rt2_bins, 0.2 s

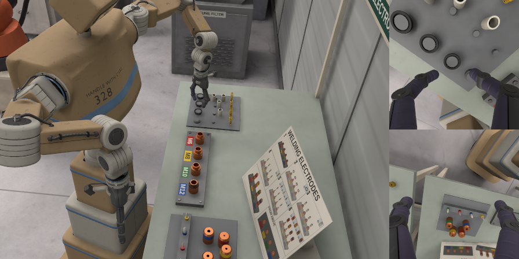R 318 -342 275, 0 0 -100, -50 87 0, 126, tips 0 -74 146, 0 74 147. L 217 475 79, 0 0 -100, 87 -50 0, 48, tips 0 32 146, 0 -32 146. Base. Camera 758 -942 1245, -27 70 -66, 92 39 4

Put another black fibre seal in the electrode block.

0 128 128 128 128 128 128 0 128 128 128 128 128 128 128 129 126 128 128 128 158 128 128 128 128 128 128 128 128 128
